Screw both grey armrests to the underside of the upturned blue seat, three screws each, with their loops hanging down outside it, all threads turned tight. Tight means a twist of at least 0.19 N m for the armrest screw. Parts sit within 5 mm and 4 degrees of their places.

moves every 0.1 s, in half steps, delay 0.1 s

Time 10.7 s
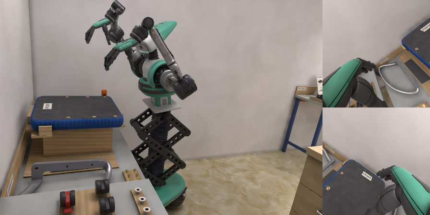C517 R416524608500600499407500464096t515488623i521606624m504606625r487607622l472604602e424514692 L460544522500600500593500536096t515512623i521394624m504394625r487393622l472396602e535561535

hold
hold
L499504497501502498500
L498510495501506498500
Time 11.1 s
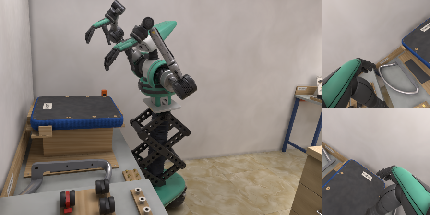C517 R416524608500600499407500464096t515488623i521606624m504606625r487607622l472604602e424514692 L460544522500600501593499536096t515512623i521394624m504394625r487393622l472396602e535561536

L495518488504510497500
L494526483505512496500
Re500500500 L489534478505518496500e489520496
L486542476505522496500e484528496
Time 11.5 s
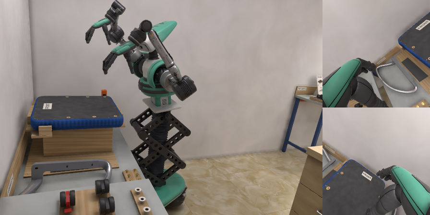C517 R416524608500600499407500464096t515488623i521606624m504606625r487607622l472604602e424514692 L459548520503600503596496529096t515512623i521394624m504394625r487393622l472396602e535562535

L480548478506526494500e480530495
L475556479506530494500e473524494
L469560482506536494500e471528495
L461566487505540496500e466526495
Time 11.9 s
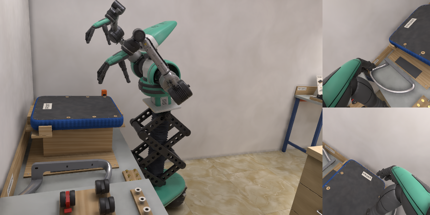C517 R416524608500600499407500464096t515488623i521606624m504606625r487607622l472604602e424514692 L455559515507600506599492510096t515512623i521394624m504394625r487393622l472396602e531568534

L454568493505542496500e459526495
L447568496502544497500e452522496
L442566502501548498500e449516497
L438564509498550499500e448510499
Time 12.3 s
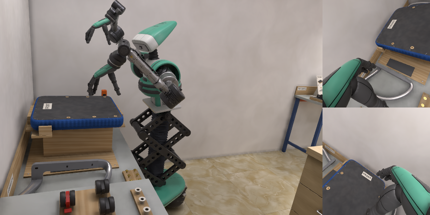C517 R416523608500600499407500464096t515488623i521606624m504606625r487607622l472604602e424514692 L444575513513599505596489474096t515512623i521394624m504394625r487393622l472396602e520573533

L437558515496552500500e445504499
L436552517493552501500e444498501
L436548519493550501500e444492501
L439540519491548500500e445486504
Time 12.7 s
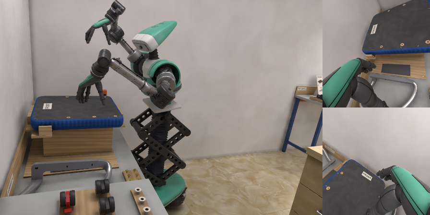C517 R416524608500600499407500464096t515488623i521606624m504606625r487607622l472604602e424514692 L433586516514599498583487446096t515512623i521394624m504394625r487393622l472396602e511574533

L445534517488546500500e449484506
L450526516487544502500e453478506
L456520512487540499500e461474508
L464514507487536499500e461476508
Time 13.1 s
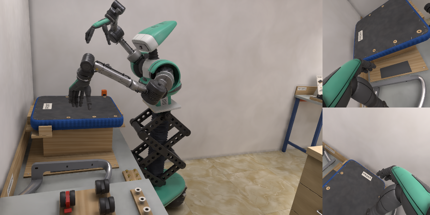C517 R416524608500600499407500464096t515488623i521606624m504606625r487607622l472604602e424514692 L421593519512598484559481421096t515512623i521394624m504394625r487393622l472396602e498569534

L468508505487530499500e466478508
L474506501488526500500e471478507
L479502500488522500500e476478505
L485500498491518500500e481482505
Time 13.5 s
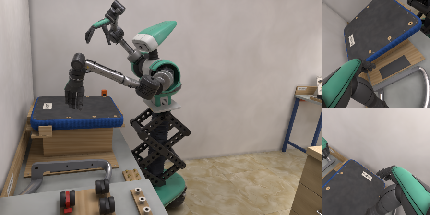C517 R416524608500600499407500464096t515488623i521606624m504606625r487607622l472604602e424514692 L415595518508596474542473413096t515512623i521394624m504394625r487393622l472396602e492564536

L489498499493512501500e489484503
L494498499496508500500
L498498499
hold
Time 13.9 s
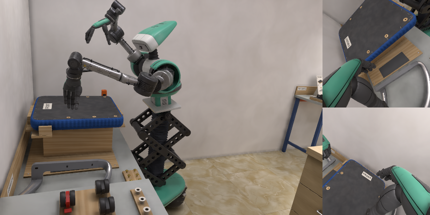C517 R416523608500600499407500464096t515488623i521606624m504606625r487607622l472604602e424514692 L413594518506595470536470412096t515512623i521394624m504394625r487393622l472396602e490562536

hold
L500502500m500501500r500501500
R496498503496498500500t500506501i500494501m500494500r500494500l500496502 L500514500t500494501i500506501m500506500r500506500l500504502
R493498505489498499500t500511501i500489501m500488500r500488500l500491504e493500526 L500530500t500489501i500511501m500512500r500512500l500509504
R483496509480496495500t500511501i500488501m500488500r500488500e487500548 L500558500t500488501i500512501m500512500r500512500
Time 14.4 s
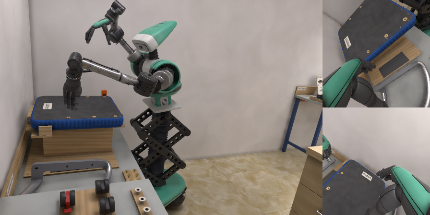C517 R416523608500600497407499463096t515491624i521602625m504603625r488603622l472602604e423514694 L413596518507595470536470412096t515509624i521398625m504397625r488397622l472398604e490563536

R477496512471494495500t500512500i500488500m500488500r500488500e478512561 L499582502t500487500i500512500m500512500r500512500
R472494514466492495500t500509500i500493500r500494500l501495503 L499602502i500507500m500507500r500506500l501505503
R469496515463490493500t500509500m500498500r500495500l501494503 L497610501t500491500m500502500r500506500l501507503
R467494514462490495500t500502500m500498500r500499500l501492503 L498614499t500498500m500502500r500502500l501508503
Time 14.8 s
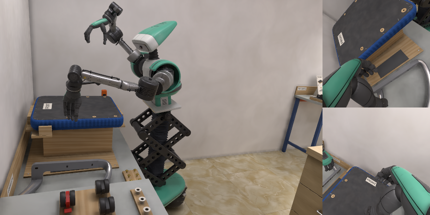C517 R412523609503598480408495461070t515504624i521589626m504590625r488590622l472595607e419517703 L413611518507595470536470412069t515495624i521411626m504410625r488410622l472405607e492568536

R469496515462490495500t500502500i500499500m500499500r500495500l500494501e462556559 L498614499t500496500i500501500m500501500r500504500
R471496516462490495500t501514500i500492500m500495500 L497614501502502501500t501485499i500508500m500505500r500503500
R469498515461492492500t500502500i500499500m500498500r500499500 L497612501t500499500i500502500m500502500r500502500e490532510
R467498514461492492500t500505500i500497500m500498500r500499500 L499608502t500497500i500503500m500502500r500501500
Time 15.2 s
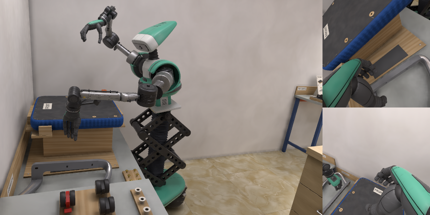C517 R405521611510587452411486456057t516514625i521584626m504587625r488585622l473586609e410530719 L413638518507595471536470411054t516484624i521416626m504414625r488414622l473413610e491578537

R468496512460490494500t499494500i500501500m500498500 L500594500t499507500i500499500m500502500
R470498513462490495500 L499572502
R470498513462492495500 L498544499m500501500
R470498513461492492500 L500520500
